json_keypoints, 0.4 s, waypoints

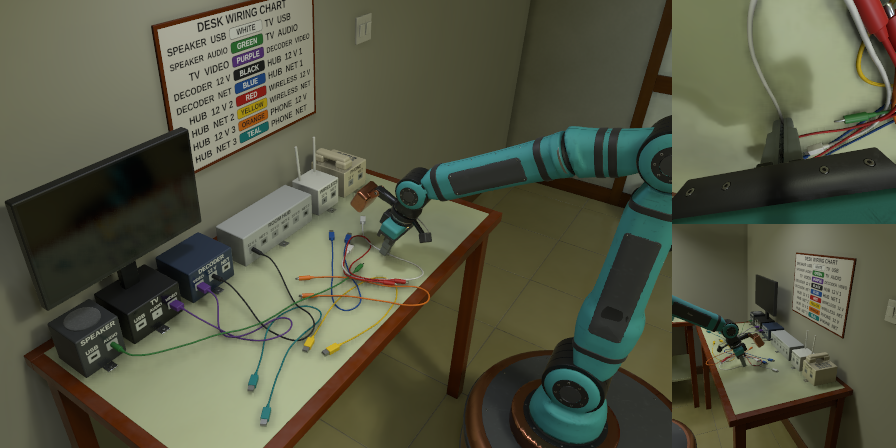R 478 -331 18, 26 -23 -94, 66 75 1, 3. Base. Camera 723 928 915, -8 -84 -54, -100 9 0
{"arm": {"points": [446.6, -303.9, 130.7, 470.6, -339.5, 18.1, 485.6, -322.6, 18.2]}, "base": [0.0, 0.0, 0.000]}

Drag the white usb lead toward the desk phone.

{"arm": {"points": [398.7, -315.2, 173.4, 428.3, -346.0, 60.8, 439.2, -329.2, 60.8]}, "base": [0.1, 0.1, 0.000]}
